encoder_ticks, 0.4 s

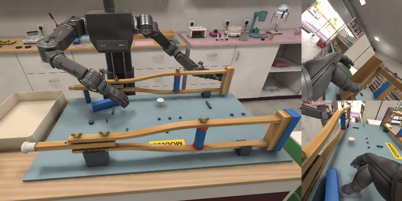R joints 80 15 -100 72 121 -59 -18, 467 52 74, -53 -3 -85, 26 94 -20, 62, tips 13 3 104, 18 76 106, 3 79 105, -10 79 102, -23 77 91. L joints 139 144 -144 90 70 25 68, 334 655 109, 100 1 7, 1 -99 -13, 52, tips 12 -7 105, 20 -72 106, 5 -72 105, -8 -34 55, -18 -33 50. Torso joints 789. Base. Camera 1203 166 551, -83 5 -55, 7 100 -1
2961,2220,916,2863,3425,1372,1841,62,13,3,104,18,76,106,3,79,105,-10,79,102,-23,77,91,3628,3688,404,3074,2844,2332,2817,52,12,-7,105,20,-72,106,5,-72,105,-8,-34,55,-18,-33,50,789,0,0,2048

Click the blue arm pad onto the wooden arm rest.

2993,2397,867,3088,3326,1579,2071,35,14,27,102,18,63,105,3,70,105,-10,73,102,-23,74,92,3629,3688,403,3073,2844,2333,2818,52,13,-7,105,21,-73,106,5,-71,105,-8,-34,54,-18,-33,50,789,0,0,2048
